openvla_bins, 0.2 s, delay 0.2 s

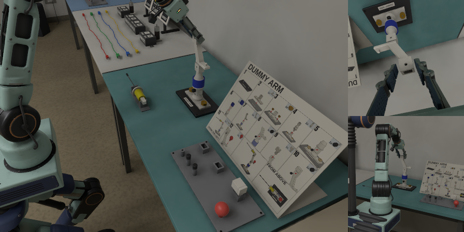R 83 -307 1029, 57 44 69, -41 -58 70, 46. Base. Camera 716, 0 -77 -64

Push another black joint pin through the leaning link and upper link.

116 129 109 113 122 119 56 128 128 128
